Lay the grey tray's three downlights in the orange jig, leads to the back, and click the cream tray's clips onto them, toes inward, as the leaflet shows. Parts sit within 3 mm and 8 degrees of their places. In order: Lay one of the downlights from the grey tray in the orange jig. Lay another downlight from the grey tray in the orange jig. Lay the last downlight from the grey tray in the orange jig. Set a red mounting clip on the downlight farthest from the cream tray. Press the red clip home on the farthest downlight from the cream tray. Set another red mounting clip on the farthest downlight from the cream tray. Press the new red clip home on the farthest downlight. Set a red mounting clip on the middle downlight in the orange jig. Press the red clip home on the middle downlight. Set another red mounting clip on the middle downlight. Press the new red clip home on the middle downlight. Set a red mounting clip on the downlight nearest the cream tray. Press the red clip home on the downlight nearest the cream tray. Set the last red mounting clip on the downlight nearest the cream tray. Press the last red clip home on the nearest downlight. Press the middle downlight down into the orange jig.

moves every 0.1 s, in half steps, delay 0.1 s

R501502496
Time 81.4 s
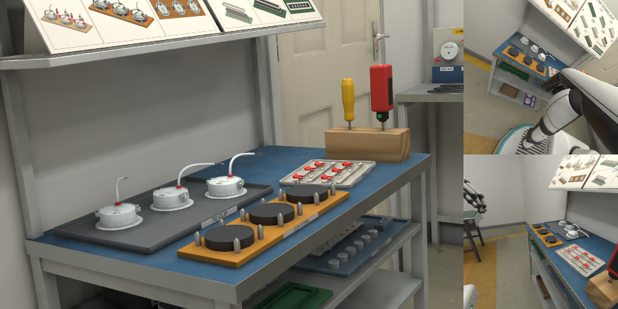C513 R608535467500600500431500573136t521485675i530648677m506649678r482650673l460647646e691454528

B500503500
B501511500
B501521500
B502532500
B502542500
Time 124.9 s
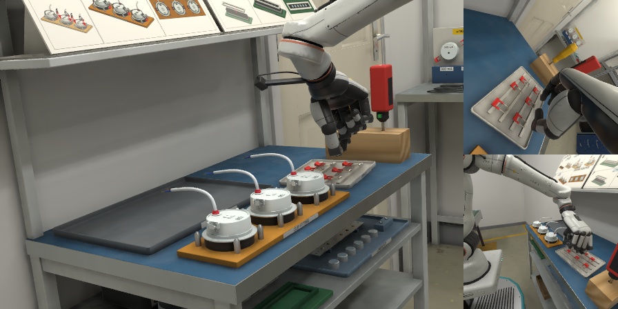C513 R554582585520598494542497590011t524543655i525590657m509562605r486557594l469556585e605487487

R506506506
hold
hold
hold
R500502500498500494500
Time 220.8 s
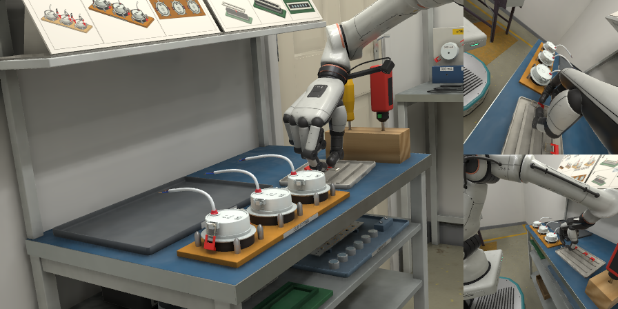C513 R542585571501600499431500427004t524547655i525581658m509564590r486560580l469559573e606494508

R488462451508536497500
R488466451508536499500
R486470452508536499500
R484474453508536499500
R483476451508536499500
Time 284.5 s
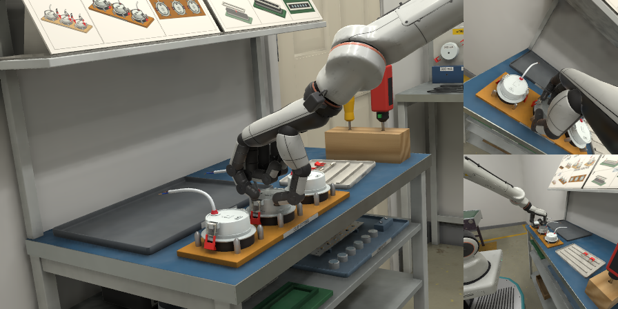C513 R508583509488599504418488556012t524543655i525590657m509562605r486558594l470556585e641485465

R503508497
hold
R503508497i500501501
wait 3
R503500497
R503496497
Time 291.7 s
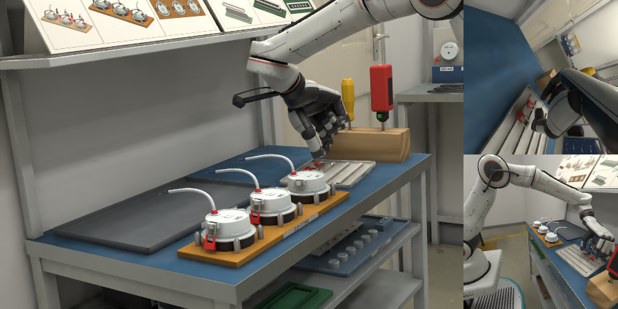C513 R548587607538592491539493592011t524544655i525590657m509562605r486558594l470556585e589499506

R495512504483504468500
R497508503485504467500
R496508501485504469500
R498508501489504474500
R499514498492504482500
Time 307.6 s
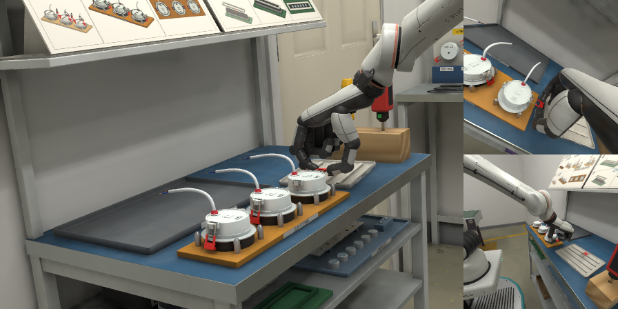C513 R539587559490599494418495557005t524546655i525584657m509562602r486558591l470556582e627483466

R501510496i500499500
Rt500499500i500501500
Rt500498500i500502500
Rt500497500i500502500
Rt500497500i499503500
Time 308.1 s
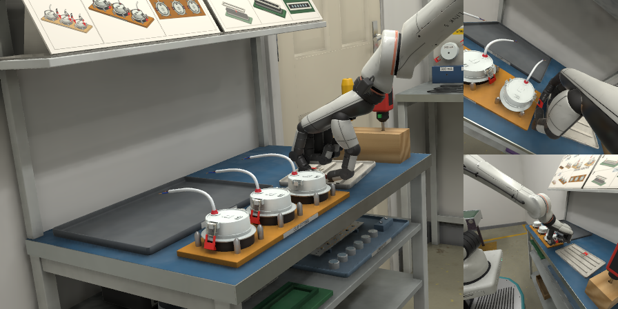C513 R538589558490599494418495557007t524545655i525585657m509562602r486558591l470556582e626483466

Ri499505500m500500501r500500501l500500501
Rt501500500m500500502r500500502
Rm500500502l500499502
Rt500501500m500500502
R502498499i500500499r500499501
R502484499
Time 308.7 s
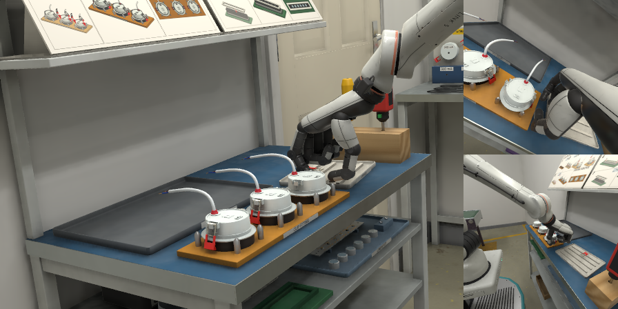C513 R538589558490599494418495557012t525543655i524591657m509561605r486558593l469555584e626483466

R501470497502500499500
R502464493506500498500
R504468486508500497500
R506480473516502497500
R504492461523502494500
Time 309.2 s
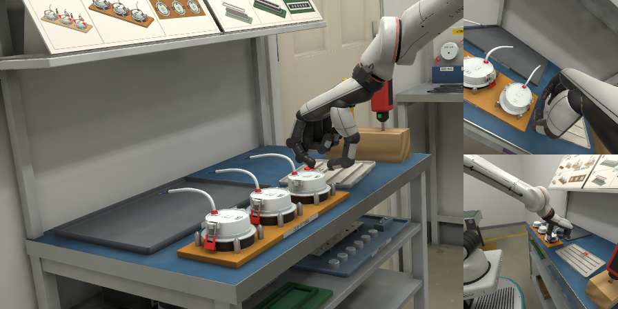C513 R538582557491600498418494557011t524543655i525591656m509561605r486557594l469555585e630484461

R502498463523502494500
R501498472518500496500
R501500485
R502500493502500499500
R502502499
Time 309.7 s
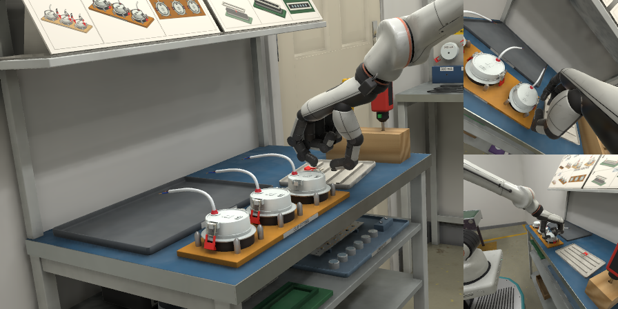C513 R539581551495599514419487557011t524543655i525591656m509561605r486557594l469555585e639486453

hold
hold
hold
R502504499500502500500
R502506499500504500500
R501510497500504500500
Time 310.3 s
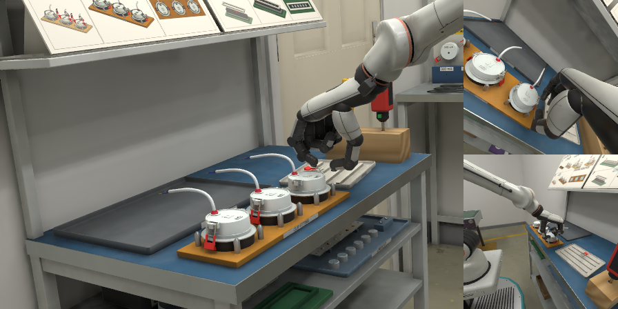C513 R539582551495599514419488558011t524543655i525591656m509561605r486557594l469555585e639486453

R503510497
R504510499
R502508499
R502506499
hold
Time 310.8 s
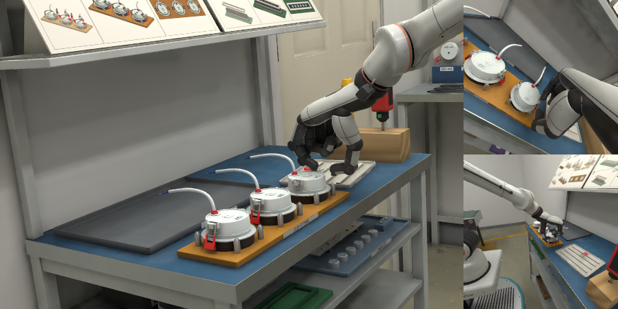C513 R539583551495599514420487559011t524543655i525590656m509561605r486557594l469555585e639486454

Ri500501501
hold
Ri500501502
hold
R504508499i499501502
R504510499
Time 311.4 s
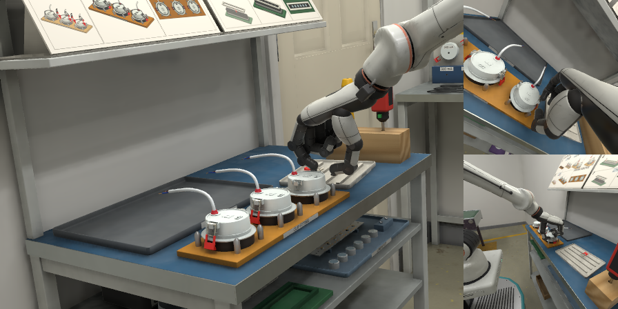C513 R539583551495599515420487559011t524543655i525590656m509561605r486557594l469555585e639486453

hold
hold
R503510497i499502502
R501510497
hold
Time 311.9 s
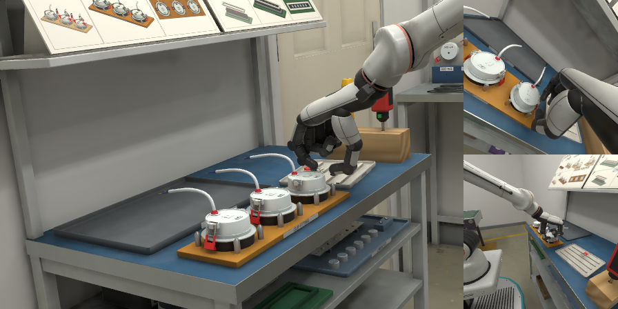C513 R539583551495599515420487559011t524543655i525590656m509561605r486557594l469555585e639486453

Ri499503502
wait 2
R504502499
R504492499t500499500i499504503
R501484504499496496500i499504503
R497478509500488494500i499502501
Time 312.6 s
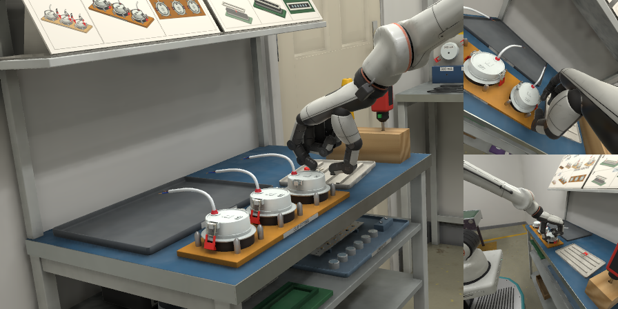C513 R539583551495599514420488559012t524543655i524592658m509562605r486557594l469555585e639486453

R492486515499480490500i500499498
R491496522498472488500i500498498
R490504527498468488500
R488504527496466489500i500499499
R489504531497466491500
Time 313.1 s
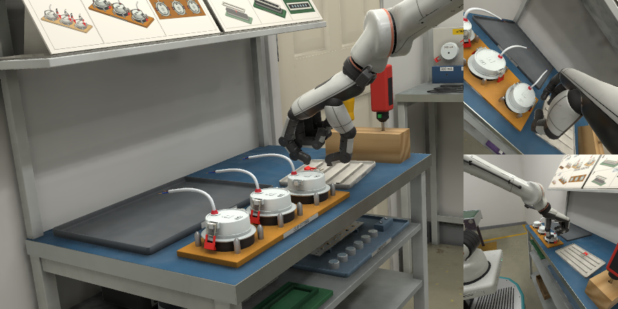C513 R536580556502599513409496541013t524542655i524592657m509562605r486557594l469555585e632484460

R491504537497466492500
R495506542496466495500
R498506543495466497500
R500508544496466499500
R501508548496466501500
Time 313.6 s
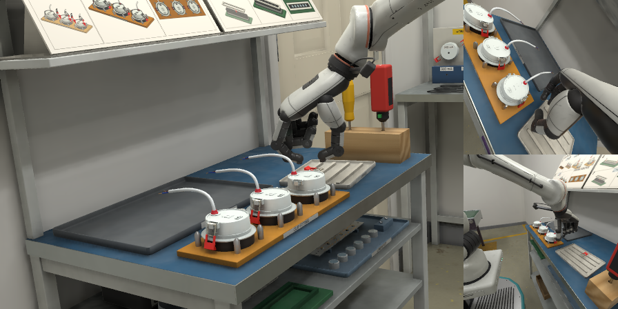C513 R534581566504599510400504509013t524542655i524592656m509562605r486557594l469555585e620483476

R502508550497466503500
R503508552497466503500
R504510549497466503500
R503512547497466505500
R505512545497466505500
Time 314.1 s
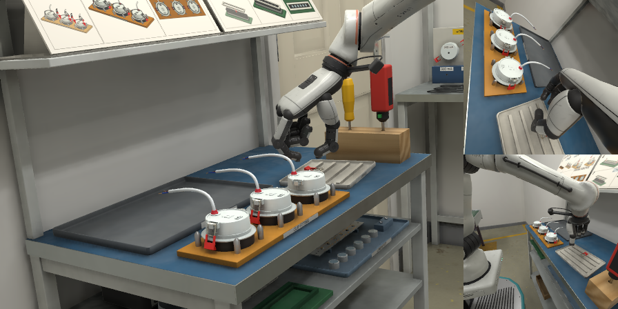C513 R534583580498600508404500473013t524542655i524592656m509562605r486557594l469555585e610490500

R503512546497466505500
R505514545499466504500
R505514545499464503500
R505514540499466503500
R503514535499470504500
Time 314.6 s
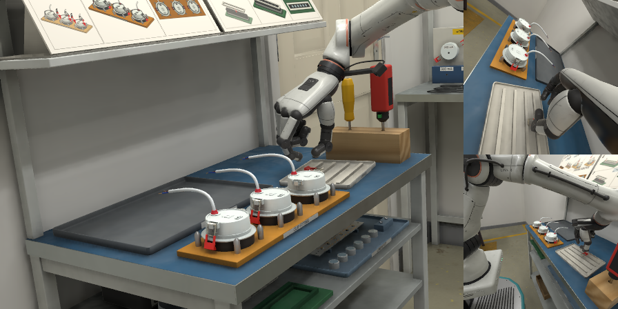C513 R534585592491600505417495445013t524542655i524592656m509562605r486557594l469555585e605499516

R503512527499478504500
R504508518499486503500
R503504508500492500500
hold
hold
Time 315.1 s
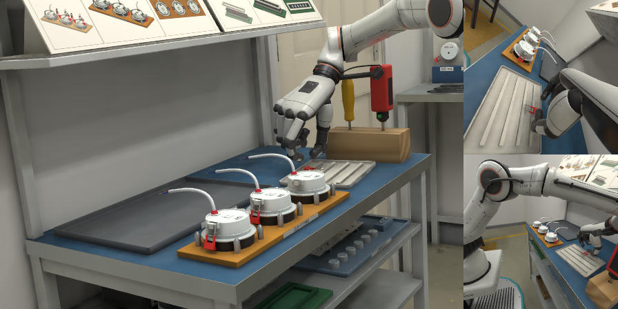C513 R534587599487599502429492430013t524542655i524592656m509562605r486557594l469555585e602508527

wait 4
R501500497
hold
hold
hold
R504504499497502497500
R506510500496502493500
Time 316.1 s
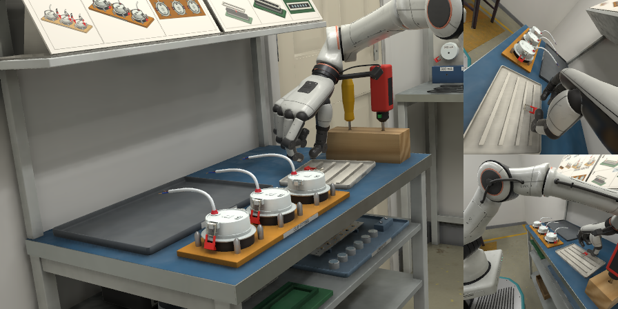C513 R534587599488599502428493431013t524542655i524592656m509562605r486557594l469555585e602508527

R507516502492504490500
R508520499492504490500
R506522500495502491500
R504520499
R501514497
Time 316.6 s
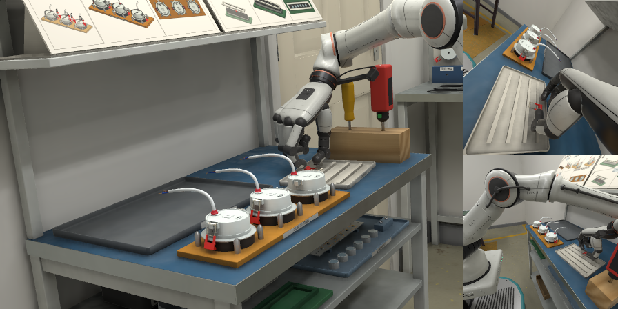C513 R536592599496600496426495433013t524542655i524592656m509562605r486557594l469555585e600512531

R501510497
R501506497
hold
hold
Rt500504500i500495500
hold
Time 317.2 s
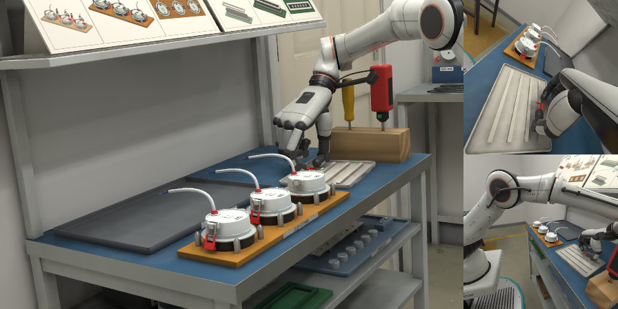C513 R536593599496600497426495433012t524542655i524592656m509562605r486557594l469555585e599513531

Ri501495500
Rt500502500i501495500
Rt500502500i501495500
Rt500503500i500495500
Rt500503500i500495500
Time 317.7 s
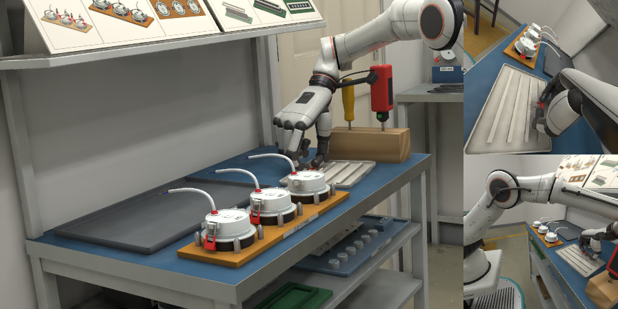C513 R536593599496600497426495433003t524547655i526583656m509561605r486557594l469555585e599513531

Rt500499500i499500500
Rt500502499i500498499m500500499r499501499l501500499
R501498496500502500500t501504497i501496497m500500496r500500496l501501496
R500486494t501506497i501494497m500499495r500500496
R497478486505506496500m500500495r500500496l501501496
R494476475511512494500t500507497i501493497m500500495r500500496l501501496
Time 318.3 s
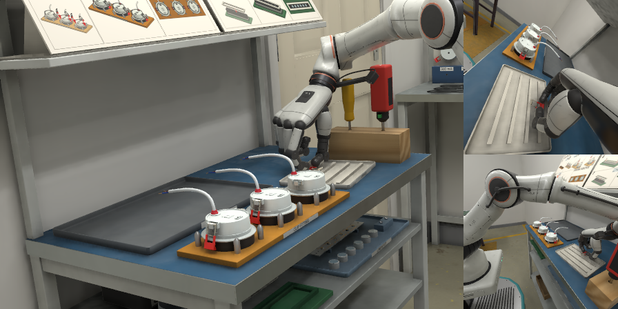C513 R536592599496600496425495434003t525547655i526582656m509561601r486557590l470556581e600512531

R487472462516518490500m500500496r500500496
R485466456521522489500m500500496r500501496l500501497
R483462451523526488500m500500496r500501496l500501497
R485464450526526489500m500500496r499501496l500501497
R486464452527524491500m500501496r499501497l500501497
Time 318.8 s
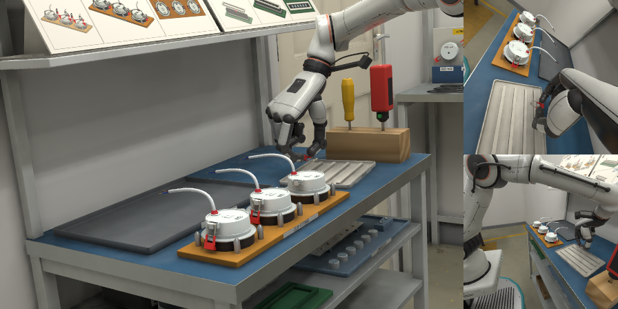C513 R533584590507599511415512448003t524547655i526582657m509561594r486558584l470558576e602497512

R490464451527522491500
R493468449528522490500m500502498r500502498l500501498
R493470449529520492500
R495470449531518492500
R497472448532518494500m500501499r499502499
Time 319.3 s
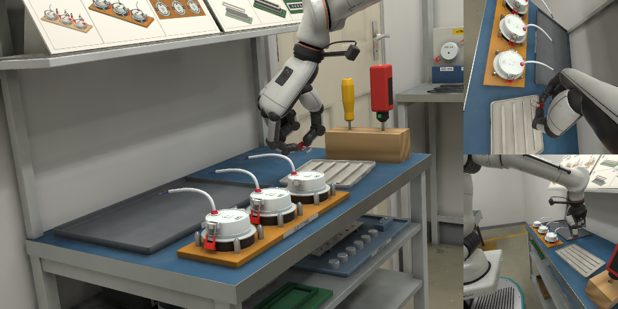C513 R530574578523591535408533476004t524547655i526582657m509564590r486560580l469559572e611485485

R499472448532518494500
R502474449532518494500
R502476449532518495500
R500480451532516495500
R500484451533516497500
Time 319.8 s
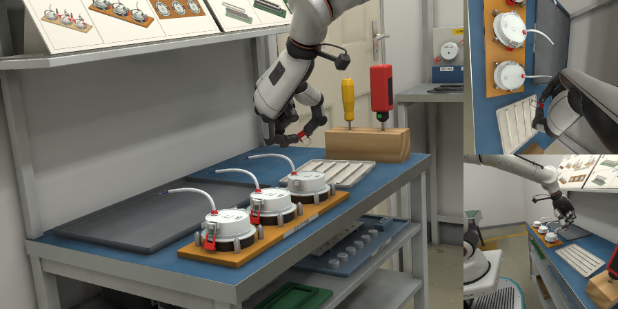C513 R531567567535577554409541501004t524547655i526582657m509564589r485561579l469560572e620483472

R499490452534516499500
R499494454534516499500
R498500456534516501500
R496504457533516504500
R494508458534516506500
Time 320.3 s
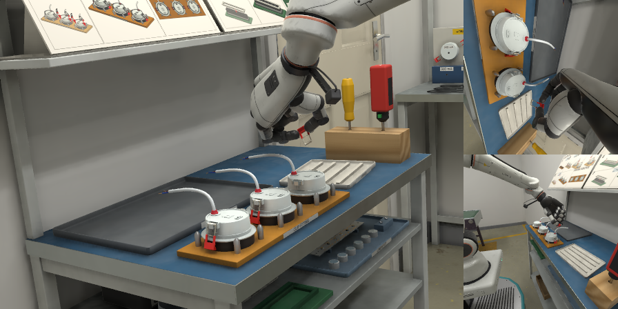C513 R530563555545555570411535530004t524547655i526582657m509564589r485561579l469559572e626483469

R494514462534516506500
R492520463534516507500
R490524463535514509500
R490526465535514509500
R491526467533512510500
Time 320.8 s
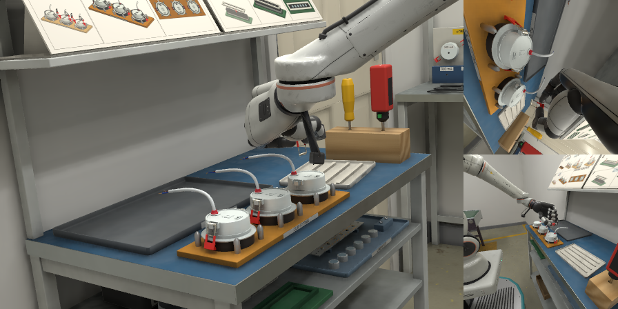C513 R528565546550538578414516548004t524547655i526582657m509564589r485561579l469559572e618483470

R494528468531512511500
R495530474526510508500
R499534484518506504500
R502528493511504501500
R504516499
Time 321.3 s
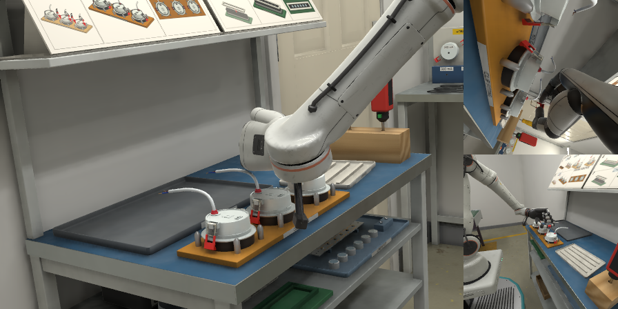C513 R525571539553523582417495555004t524547655i526582657m509564589r485561579l469559572e601486469

hold
hold
hold
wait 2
R504500501
hold
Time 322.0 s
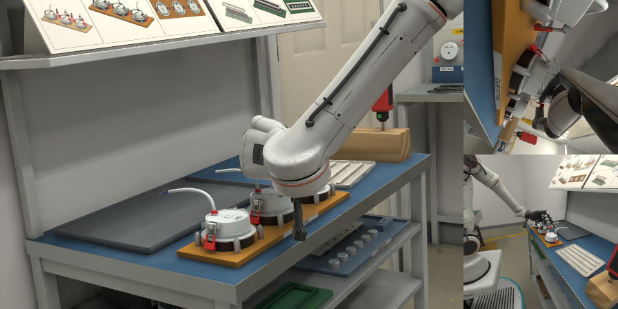C513 R525572539554521582417494556004t524547655i526582657m509564589r485561579l469559572e598487469

R504500501
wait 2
R502502499501500502500
R504504501499500504500
R504504501500500506500
R504504501
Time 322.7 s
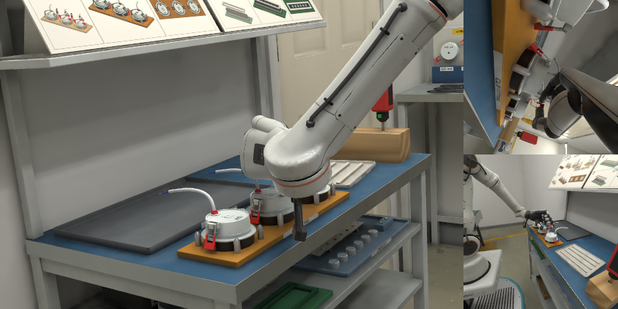C513 R525573539554522581418493556004t524547655i526582657m509564589r485561579l469559572e598487469

R502508499
R502508499
R502506499
R504504499
R504506499
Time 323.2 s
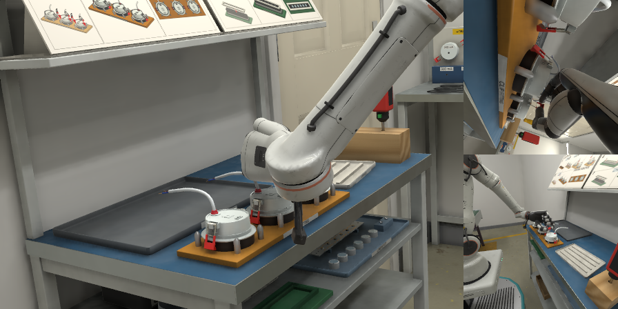C513 R525574540553523582418492556004t524547655i526582657m509564589r485561579l469559572e597487469

R504506499
R502506499
R502500499
hold
hold
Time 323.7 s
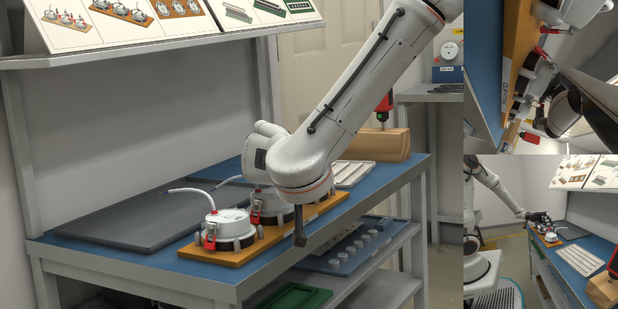C513 R525575539553523581418492556004t524547655i526582657m509564589r485561579l469559572e597487469

hold
hold
hold
R500502500
R496502501t501505498i501495497
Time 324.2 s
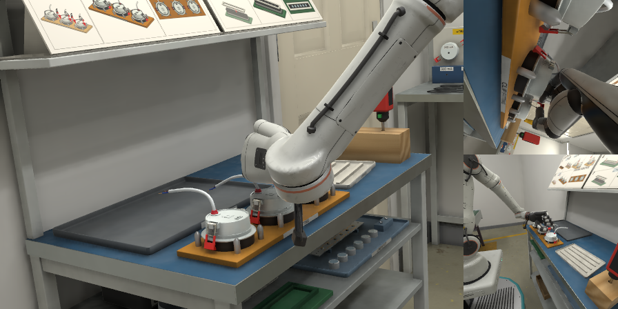C513 R525575539553523582418492556004t524547655i526582657m509564589r485561579l469559572e597487469

Rt500502499i500498499
Rt500499500i500501500
Rt500498500i500502500
Rt500497500i500503500
Rt500497500i499503500
